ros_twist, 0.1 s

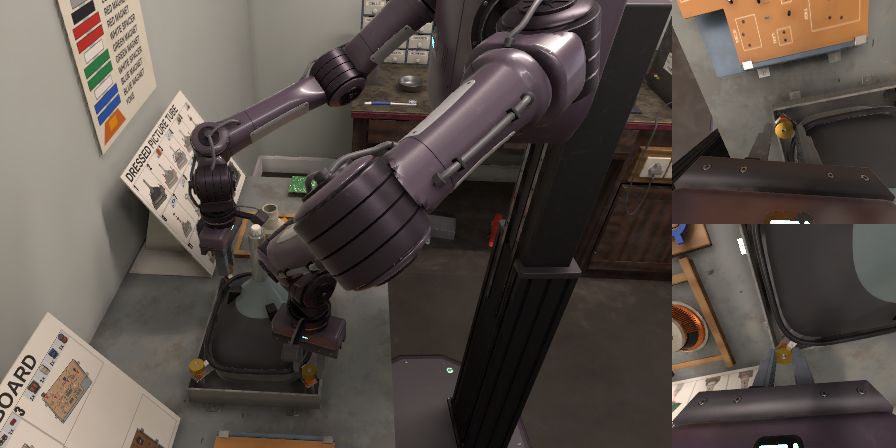R 515 -39 89, 0 -1 -100, 21 98 -1, 22. L 336 220 90, 0 0 -100, 94 -35 0, 32. Base. Camera 322 775 834, -3 -79 -61, -100 3 2

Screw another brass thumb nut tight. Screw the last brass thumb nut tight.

right_twist: {linear: {x: 0.000, y: 0.000, z: 0.000}, angular: {x: 0.00, y: 0.00, z: 0.00}}
right_gripper: {position: 0.033}
left_twist: {linear: {x: 0.000, y: 0.000, z: 0.000}, angular: {x: 0.00, y: 0.00, z: 0.00}}
left_gripper: {position: 0.036}
cmd_vel: {linear: {x: 0.000, y: 0.000}, angular: {z: 0.00}}
